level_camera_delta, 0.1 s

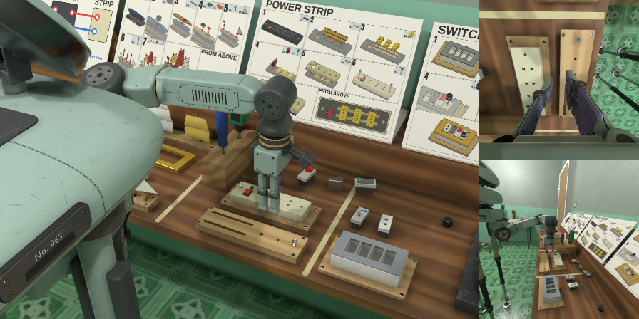R 63 705 913, 0 100 1, -46 1 -89, 22. Base. Camera 795, -1 55 84, 100 1 0

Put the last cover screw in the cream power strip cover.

R524512461499500500500 B500500500
